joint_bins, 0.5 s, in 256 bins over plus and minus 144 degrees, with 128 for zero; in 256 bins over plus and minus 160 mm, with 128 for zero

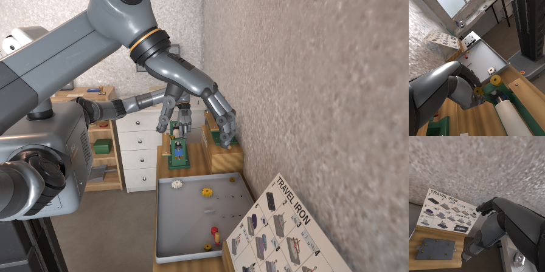R joints 38 122 11 120 111 -97 62, 413 -331 589, 0 0 -100, 91 -42 0, 96, tips 17 -13 122, 29 106 123, 6 107 125, -18 107 121. L joints 24 68 -5 80 105 -104 -84, 500 456 196, 0 0 -100, 6 100 0, 19, tips 18 -28 124, 25 -64 125, 6 -63 125, -13 -41 58. Torso joints 755. Base. Camera 340 -730 775, 20 88 -44, 97 -22 1

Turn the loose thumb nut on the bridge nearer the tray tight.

128 128 128 128 128 128 128 255 128 128 128 128 128 128 128 128 128 128 128 128 110 132 139 143 125 150 157 80 128 133 128 128 123 128 128 124 128 128 129 133 128 128 128 128
